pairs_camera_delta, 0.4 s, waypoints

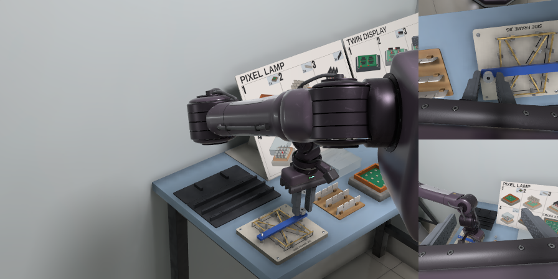R 430 -192 1343, -81 8 58, 50 -43 75, 110. L 229 169 1553, 0 86 51, -89 23 -39, 25. Base. Camera 991, 0 -86 -51

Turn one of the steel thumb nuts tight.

R: position x=+0 y=+0 z=+0 | L: position x=+0 y=+1 z=+0 rotation rx=+0.1 ry=+0.4 rz=+0.2 grip=-25 | base forward=+0 left=+0 turn_left=+0.0
